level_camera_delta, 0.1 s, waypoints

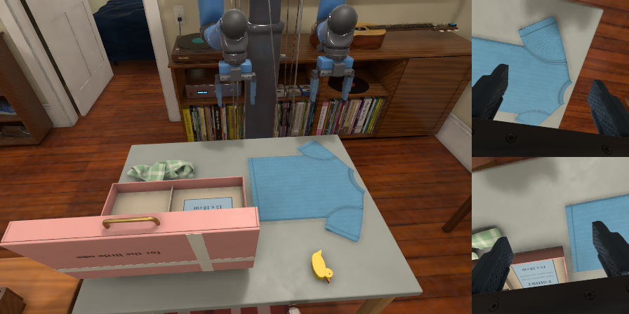R -9 452 761, 1 99 -13, 100 0 5, 94. L 293 451 778, 1 99 -14, 100 0 6, 94. Base. Camera 662, -1 68 74, 100 2 0

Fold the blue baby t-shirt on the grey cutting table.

R500500500500500500500 L500500500499500500500 B507500500
